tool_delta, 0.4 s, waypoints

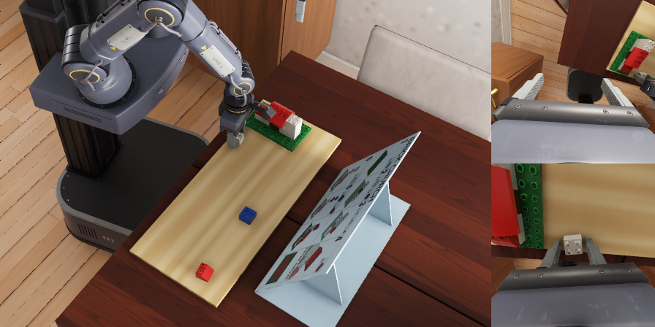R 12 1363 1089, 0 100 0, -39 0 -92, 48. L 190 1145 1365, 0 100 0, -36 0 -93, 110. Base. Camera 1391, 2 81 59, 100 -3 0

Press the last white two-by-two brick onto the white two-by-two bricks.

R500500502500500499492 L500500500 B500500500
